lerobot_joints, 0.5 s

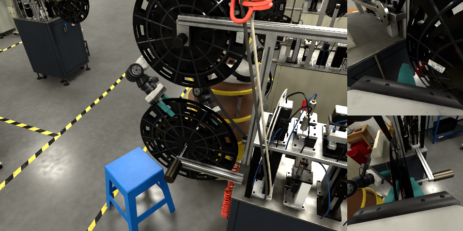R joints 0 55 -20 52 54 89 -111, 760 -89 1038, -1 74 -67, 100 -1 -2, 34. L joints -35 52 -15 115 -90 47 142, 635 125 855, 51 61 -61, 64 -74 -20, 0. Camera 1713 334 1810, -73 -32 -61, -39 92 -3
{"right_j1.pos": 0.5, "right_j2.pos": 55.1, "right_j3.pos": -20.3, "right_j4.pos": 52.2, "right_j5.pos": 53.8, "right_j6.pos": 88.7, "right_j7.pos": -111.1, "right_grip.pos": 31, "left_j1.pos": -34.5, "left_j2.pos": 51.6, "left_j3.pos": -14.8, "left_j4.pos": 115.1, "left_j5.pos": -89.9, "left_j6.pos": 46.8, "left_j7.pos": 142.2, "left_grip.pos": 0}

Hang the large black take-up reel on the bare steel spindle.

{"right_j1.pos": 1.1, "right_j2.pos": 56.4, "right_j3.pos": -19.1, "right_j4.pos": 49.1, "right_j5.pos": 54.9, "right_j6.pos": 89.6, "right_j7.pos": -110.8, "right_grip.pos": 23, "left_j1.pos": -34.5, "left_j2.pos": 51.6, "left_j3.pos": -14.8, "left_j4.pos": 115.1, "left_j5.pos": -89.9, "left_j6.pos": 46.8, "left_j7.pos": 142.1, "left_grip.pos": 0}
